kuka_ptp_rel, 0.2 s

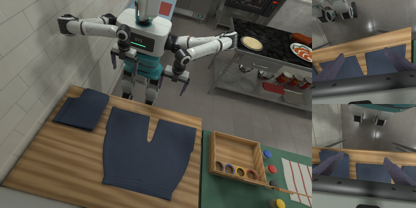R joints 109 19 -80 115 -67 97 -81, 304 -27 1097, 0 0 -100, 0 100 0, 128. L joints -17 122 34 125 -58 83 -133, 332 290 1089, 0 0 -100, 0 100 0, 128. Torso joints 390. Base. Camera 949 272 1805, -56 -4 -83, -29 95 15

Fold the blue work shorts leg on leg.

R: PTP_REL {A1 -0.02, A2 0.07, A3 0.01, A4 0.04, A5 0.00, A6 0.00, A7 -0.03}
L: PTP_REL {A1 -0.04, A2 0.08, A3 0.04, A4 -0.01, A5 0.04, A6 -0.03, A7 0.03}
SET_base({forward 0.0, left 0.0, turn_left 2.29})
